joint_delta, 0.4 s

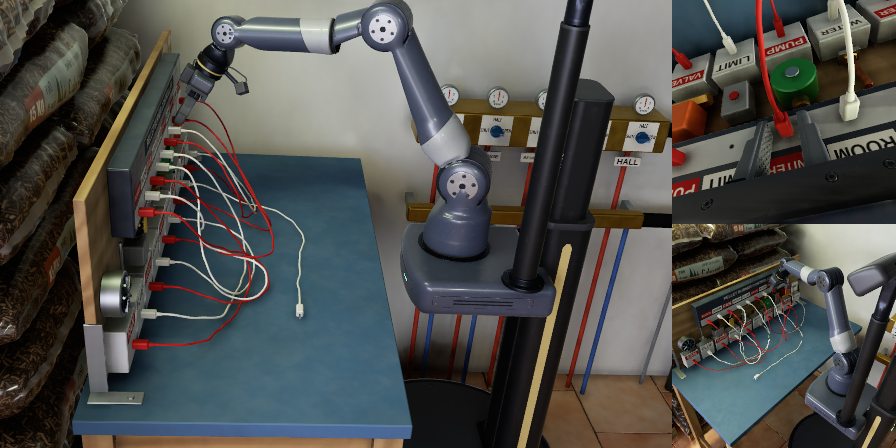R joints 15 38 57 10 57 -19, 686 -137 253, 50 1 -87, -1 100 1, 28. Torso joints 484. Base. Camera 448 1558 900, -7 -88 -47, -100 4 6

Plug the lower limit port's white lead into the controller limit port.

R500441529515532469500 B500500500
